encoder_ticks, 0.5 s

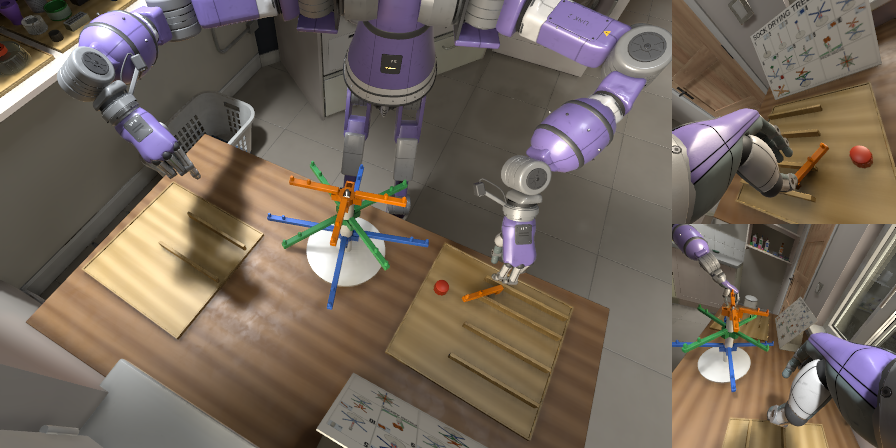R joints 94 74 -61 75 122 -81 -42, 479 -384 316, -11 24 -97, 68 73 10, 29, tips 15 16 125, 15 77 125, 6 43 74, -10 40 66. L joints 114 61 -120 108 40 -51 83, 527 285 125, 3 0 -100, -98 -18 -3, 24, tips 15 -27 124, 24 -66 126, 7 -66 125, -10 -41 66. Torso joints 479. Base. Camera 930 -16 918, -51 -8 -86, -14 99 -1
3119,2889,1357,2906,3434,1126,1568,29,15,16,125,15,77,125,6,43,74,-10,40,66,3341,2740,686,3275,2502,1471,2990,24,15,-27,124,24,-66,126,7,-66,125,-10,-41,66,479,0,0,2048

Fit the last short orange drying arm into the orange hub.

3119,2889,1357,2906,3434,1126,1568,29,15,16,125,15,77,125,6,44,74,-10,40,67,3299,2747,687,3239,2467,1408,3125,24,15,-27,124,24,-66,126,7,-66,125,-10,-41,65,479,0,0,2048
